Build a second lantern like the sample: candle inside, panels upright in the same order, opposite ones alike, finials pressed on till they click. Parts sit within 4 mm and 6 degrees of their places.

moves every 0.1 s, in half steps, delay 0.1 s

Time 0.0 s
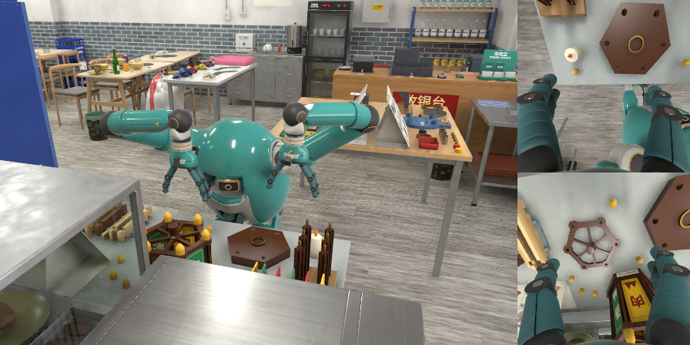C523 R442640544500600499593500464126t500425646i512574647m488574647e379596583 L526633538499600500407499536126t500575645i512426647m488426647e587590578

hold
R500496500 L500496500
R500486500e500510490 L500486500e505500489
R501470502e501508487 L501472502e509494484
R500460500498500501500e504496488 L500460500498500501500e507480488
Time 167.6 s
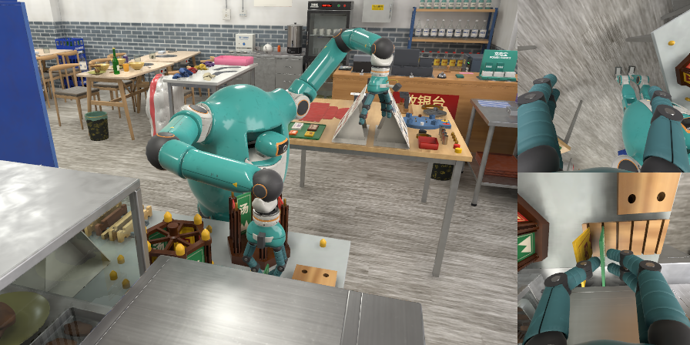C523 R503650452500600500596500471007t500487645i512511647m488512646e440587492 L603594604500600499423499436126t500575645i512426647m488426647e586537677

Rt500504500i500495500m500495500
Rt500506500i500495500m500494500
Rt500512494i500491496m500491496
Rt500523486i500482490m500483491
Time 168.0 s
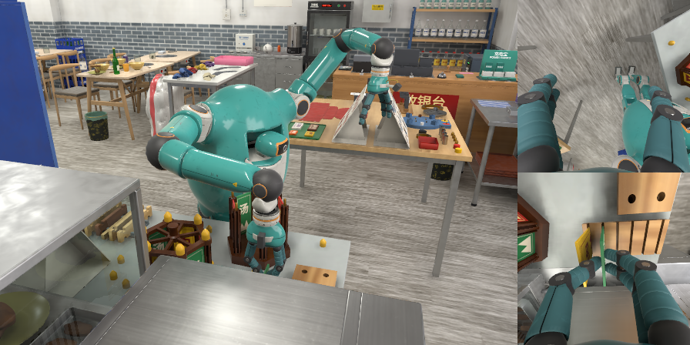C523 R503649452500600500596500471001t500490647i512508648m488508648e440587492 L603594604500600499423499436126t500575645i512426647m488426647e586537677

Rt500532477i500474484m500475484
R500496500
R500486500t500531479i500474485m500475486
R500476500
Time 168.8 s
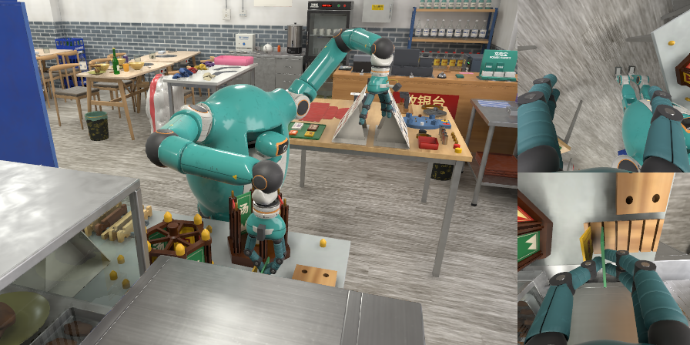C523 R503643452500600500596500471000t500492645i512507646m488507646e440584492 L603594604500600499423499436126t500575645i512426647m488426647e586537677

R500490500
hold
hold
R504492509500506500500
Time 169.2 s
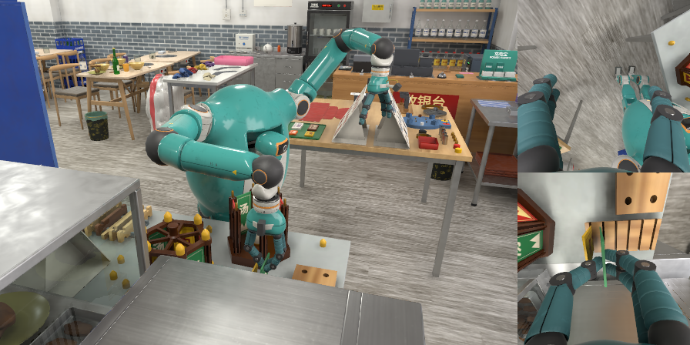C523 R503642452500600500596500471000t500492645i512507646m488507646e440584492 L603594604500600499423499436126t500575645i512426647m488426647e586537677

R509480520499510498500
R516462538499512498500
R523450555500512500500e496470505
R526440567500516500500
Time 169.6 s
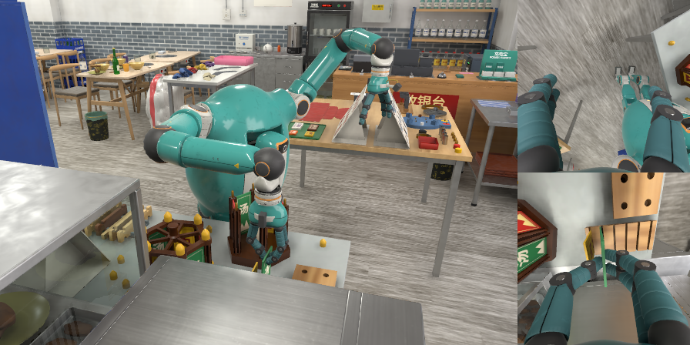C523 R505636458501600500593499464000t500493645i512507646m488507646e439580493 L603594604500600499423499436126t500575645i512426647m488426647e586537677

R523436574501520497500
R522434579501522497500
R518436580501520497500
R514438585502520499500
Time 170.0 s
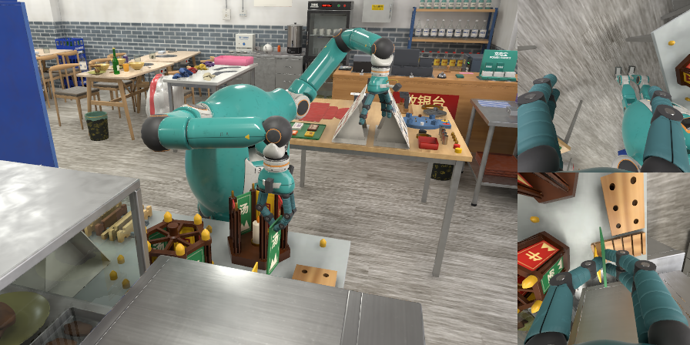C523 R511622474502600499587497451000t500493645i512507646m488507646e438573494 L603594604500600499423499436126t500575645i512426647m488426647e586537677

R511440587502520499500
R508442586499518498500
R504446589499518498500e502464511
R501452594502520499500e505464511
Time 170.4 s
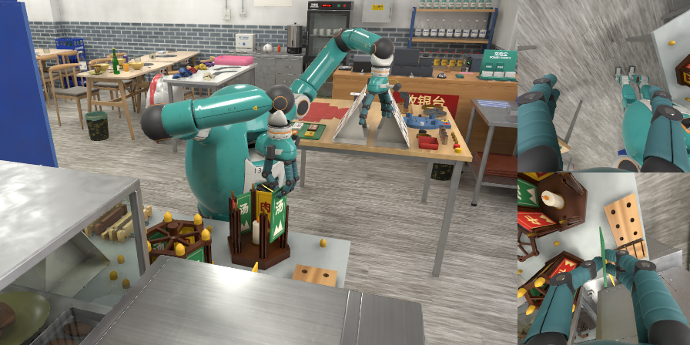C523 R513609493504600497579496439000t500493645i512507646m488507646e438566496 L603594604500600499423499436126t500575645i512426647m488426647e586537677

R497460596502522499500e504470509
R493476589502522499500e503476508
R489490577502518499500
R493506551502514499500t500530480i500473484
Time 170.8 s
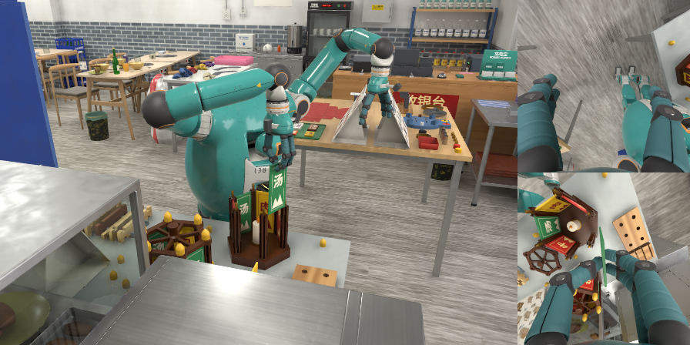C523 R512602513504600497569495427000t500493645i512507646m488507646e439560498 L603594604500600499423499436126t500575645i512426647m488426647e586537677

R497516524502510499500
R498514508
hold
hold
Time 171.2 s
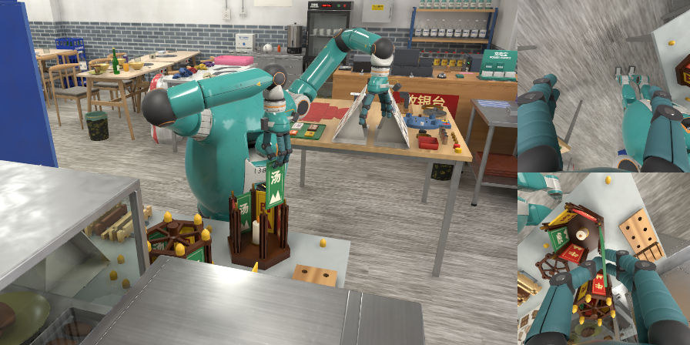C523 R512604518505600497564495423000t500492645i512507646m488507646e439561498 L603594604500600499423499436126t500575645i512426647m488426647e586537677

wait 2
R502502499
R501506497
R499510498
R499512498
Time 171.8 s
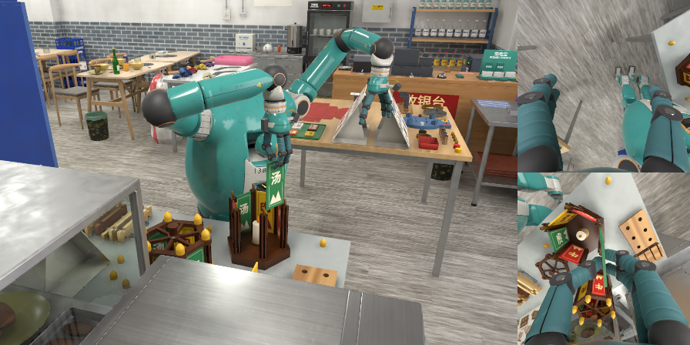C523 R512605518505600497564495423000t500492645i512507646m488507646e439561498 L603594604500600499423499436126t500575645i512426647m488426647e586537677

R500510500
R500510500
R500510500
R500510500
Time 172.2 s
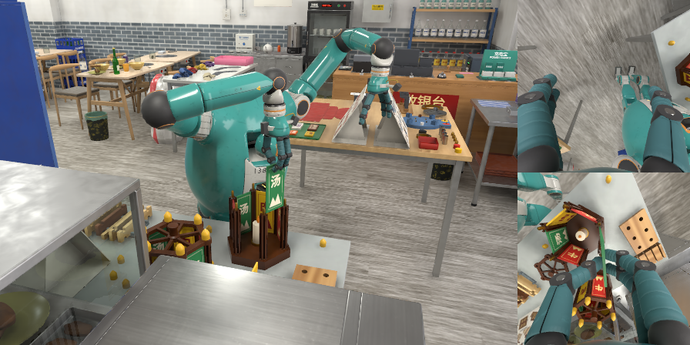C523 R512607518505600497564495423000t500492645i512507646m488507646e438562497 L603594604500600499423499436126t500575645i512426647m488426647e586537677

R500510500
R500510500
R500510500
R500510500
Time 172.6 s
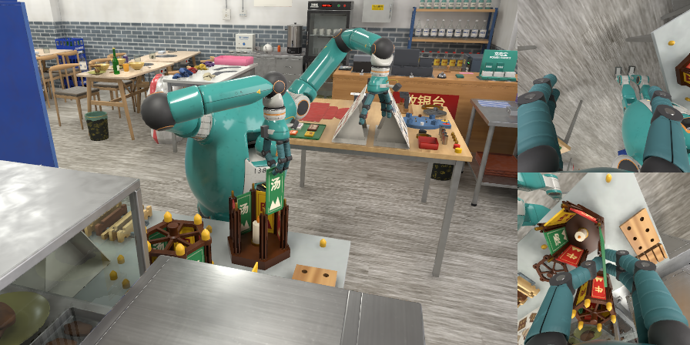C523 R512609518505600497564495423000t500492645i512507646m488507646e438563497 L603594604500600499423499436126t500575645i512426647m488426647e586537677

R500508500
hold
hold
hold
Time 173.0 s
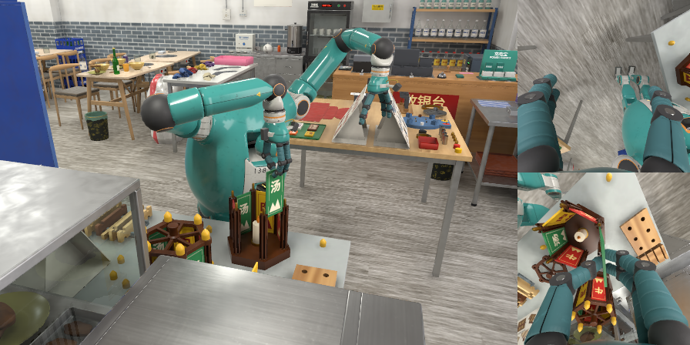C523 R512611518505600497564495423000t500492645i512507646m488507646e438564497 L603594604500600499423499436126t500575645i512426647m488426647e586537677

R500514500499500498500
R499532503
R499544503498500501500
R499548503497500499500
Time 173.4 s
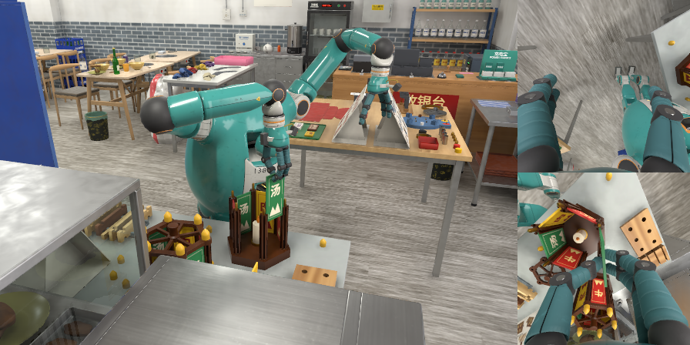C523 R512616518505600496564494423000t500492645i512507646m488507646e438566496 L603594604500600499423499436126t500575645i512426647m488426647e586537677

R499552503
R498552501
R500554500498500501500
R500552500
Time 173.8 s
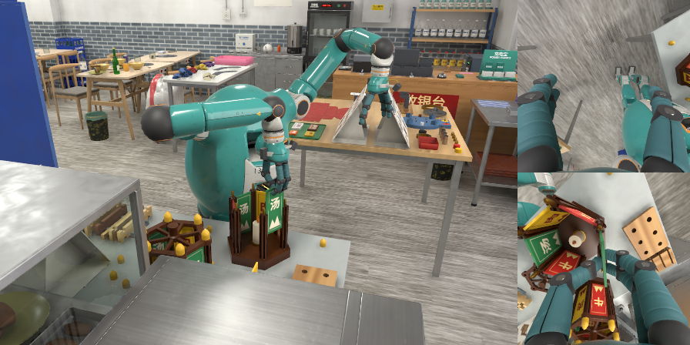C523 R512628518505600495564493424000t500492645i512507646m488507646e439571495 L603594604500600499423499436126t500575645i512426647m488426647e586537677

R500552500e502516496
R500550500
R500548500
R500542500
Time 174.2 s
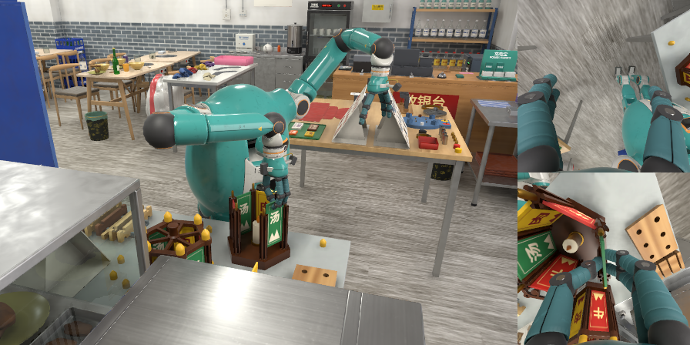C523 R512639518505600495564493424000t500492645i512507646m488507646e439575494 L603594604500600499423499436126t500575645i512426647m488426647e586537677

R500528500t500530481i500472483
R500516500
R499510498
R499510498
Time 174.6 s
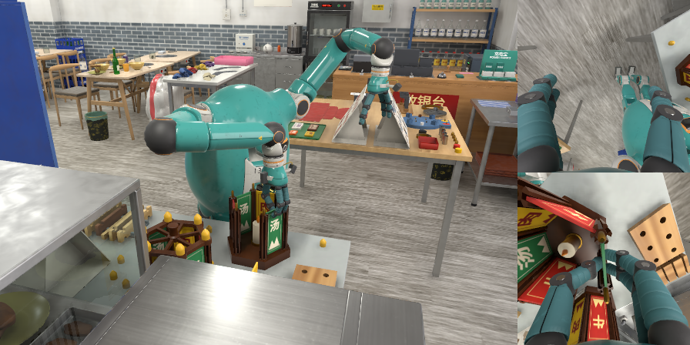C523 R512644518505600495564493424000t500492645i512507646m488507646e440578493 L603594604500600499423499436126t500575645i512426647m488426647e586537677

R500506500
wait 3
Rt500516492i500485493m500487494
Rt500501500i500499500m500499500
Rt500499500i500501500m500501500
Rt500498500i500503500m500503500
